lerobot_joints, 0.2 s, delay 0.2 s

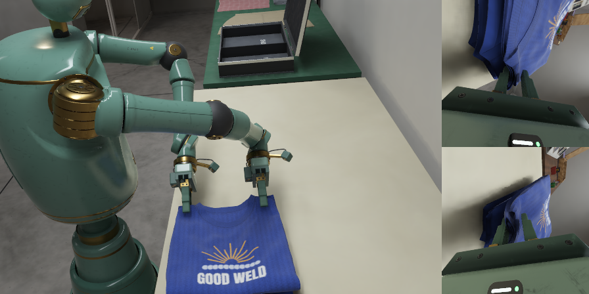R joints 78 0 -127 50 132 -133 -58, 455 -227 80, -26 -80 -55, -18 -52 84, 26. L joints 84 -3 -137 95 78 12 78, 253 -156 79, -26 -79 -55, -18 -52 83, 25. Torso joints 397. Base. Camera 80 -1162 864, 24 83 -50, 94 -33 -9
{"right_j1.pos": 77.8, "right_j2.pos": 0.3, "right_j3.pos": -127.3, "right_j4.pos": 49.6, "right_j5.pos": 132.5, "right_j6.pos": -133.0, "right_j7.pos": -57.5, "right_grip.pos": 24, "left_j1.pos": 84.5, "left_j2.pos": -3.0, "left_j3.pos": -137.0, "left_j4.pos": 95.2, "left_j5.pos": 77.5, "left_j6.pos": 12.1, "left_j7.pos": 77.9, "left_grip.pos": 23, "t1.pos": 396.7, "forward.pos": 0.0, "left.pos": 0.0, "turn_left.pos": 0.0}

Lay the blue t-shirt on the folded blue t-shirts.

{"right_j1.pos": 77.9, "right_j2.pos": -0.8, "right_j3.pos": -127.2, "right_j4.pos": 48.3, "right_j5.pos": 133.4, "right_j6.pos": -133.8, "right_j7.pos": -57.4, "right_grip.pos": 24, "left_j1.pos": 85.2, "left_j2.pos": -2.1, "left_j3.pos": -136.7, "left_j4.pos": 96.2, "left_j5.pos": 78.2, "left_j6.pos": 11.1, "left_j7.pos": 77.5, "left_grip.pos": 26, "t1.pos": 396.6, "forward.pos": 0.1, "left.pos": 0.0, "turn_left.pos": 0.0}
